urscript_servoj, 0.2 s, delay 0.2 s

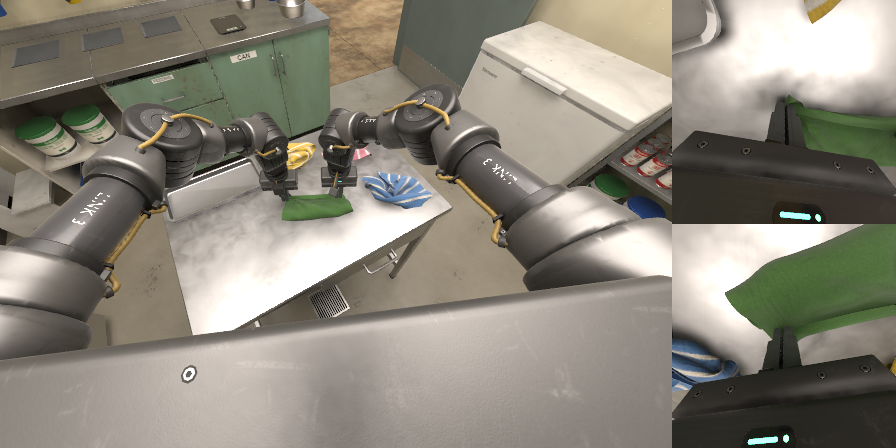R joints 81 -3 -125 51 -55 11 -24, 615 -77 866, 5 0 -100, 8 100 1, 2. L joints 82 -1 -126 51 -54 12 -35, 625 109 865, 5 0 -100, -7 -100 0, 2. Torso joints 855. Base. Head -7 60. Camera 116 -8 1533, 49 -6 -87, -12 -99 0
servoj([1.4179, -0.0607, -2.1815, 0.8831, -0.9667, 0.1943, -0.4171]) # right
rq_move(251) # right
servoj([1.4239, -0.0094, -2.1992, 0.8855, -0.9469, 0.2115, -0.6149]) # left
rq_move(251) # left
set_torso([0.855])
set_base([0.000, 0.000, 0.0000])
set_head([-0.1216, 1.0503])

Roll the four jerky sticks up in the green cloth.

servoj([1.4234, -0.0594, -2.1791, 0.8864, -0.9711, 0.1970, -0.4174]) # right
rq_move(226) # right
servoj([1.4286, -0.0057, -2.1957, 0.8887, -0.9520, 0.2129, -0.6101]) # left
rq_move(216) # left
set_base([0.000, 0.000, -0.0005])
